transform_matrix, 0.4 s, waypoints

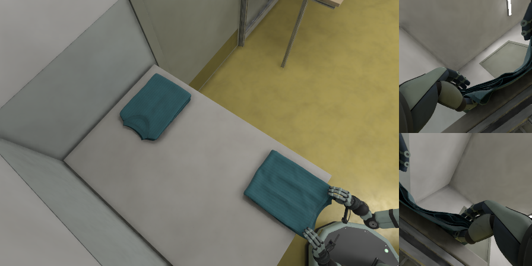R 489 -85 24, 96 28 -1, 1 -1 100, 31, tips 13 18 105, 18 61 105, 3 62 105, -10 61 102. L 483 106 24, 97 -25 -1, -1 -1 -100, 32, tips 13 -17 105, 17 -62 105, 3 -62 105, -11 -61 102. Base. Camera 758 299 1154, 31 -22 -93, -77 -63 -11
right matrix: -0.282 0.010 0.959 0.489 0.959 -0.009 0.282 -0.085 0.012 1.000 -0.007 0.024; gripper: 0.031; thumb: 0.013 0.018 0.105; index: 0.018 0.061 0.105; middle: 0.003 0.062 0.105; ring: -0.010 0.061 0.102
left matrix: -0.249 -0.009 0.968 0.483 -0.968 -0.009 -0.250 0.106 0.011 -1.000 -0.007 0.024; gripper: 0.032; thumb: 0.013 -0.017 0.105; index: 0.017 -0.062 0.105; middle: 0.003 -0.062 0.105; ring: -0.011 -0.061 0.102
base: 0.000 0.000 0.000

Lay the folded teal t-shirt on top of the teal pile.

right matrix: -0.258 0.037 0.965 0.489 0.966 -0.006 0.258 -0.085 0.015 0.999 -0.034 0.022; gripper: 0.019; thumb: 0.012 0.025 0.105; index: 0.018 0.056 0.105; middle: 0.003 0.056 0.105; ring: -0.010 0.054 0.102
left matrix: -0.225 -0.026 0.974 0.485 -0.974 -0.008 -0.225 0.105 0.014 -1.000 -0.024 0.022; gripper: 0.019; thumb: 0.012 -0.024 0.104; index: 0.017 -0.054 0.105; middle: 0.003 -0.056 0.105; ring: -0.011 -0.054 0.102
